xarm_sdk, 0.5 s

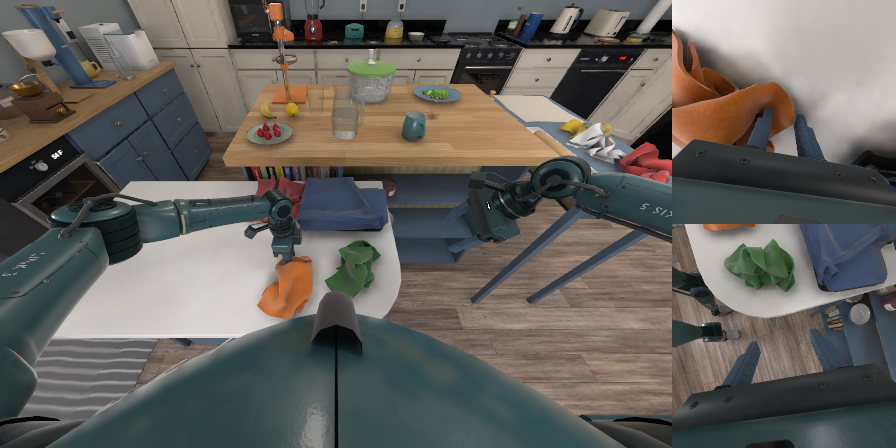R 436 -270 997, 18 41 -89, 98 -7 17, 70. L 482 140 816, -9 -2 -100, 100 0 -9, 31. Base. Head 0 49. Camera 106 0 1401, 66 0 -75, 0 -100 0
right.set_servo_cartesian([435.8, -269.9, 997.0, 169.4, -24.8, 90.3])
right.set_gripper_position(543)
left.set_servo_cartesian([481.9, 140.4, 815.7, -175.0, 0.9, 89.8])
left.set_gripper_position(241)
base.move(0.0, 0.0, 0.0)
head.move(0.1, 48.8)

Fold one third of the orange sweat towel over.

right.set_servo_cartesian([436.2, -270.0, 996.9, 169.5, -24.7, 90.2])
left.set_servo_cartesian([480.3, 142.1, 810.6, -175.1, 0.7, 89.7])
left.set_gripper_position(132)
base.move(0.0, 0.1, 0.0)
